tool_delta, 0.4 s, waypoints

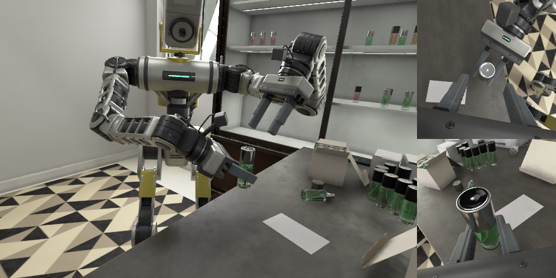R 107 232 538, 87 47 15, 17 0 -99, 31. L 133 117 555, -46 85 -26, -49 0 87, 56. Camera 1088, 2 27 96, 100 -6 0

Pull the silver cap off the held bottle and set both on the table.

R501500497500500500469 L500501500500500500500
